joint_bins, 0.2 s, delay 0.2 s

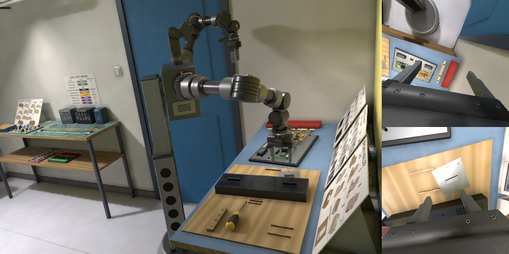R joints 96 59 -120 105 -65 -3 -104, 453 -437 104, 0 0 -100, 85 -52 0, 68. L joints 156 32 -129 110 -77 51 128, 430 290 509, 0 0 -100, 44 90 0, 110. Torso joints 814. Base. Camera 25 -1750 738, 2 95 -30, 99 -7 -15

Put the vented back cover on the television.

129 141 126 107 128 135 93 174 128 128 128 128 128 128 128 255 129 128 128 128
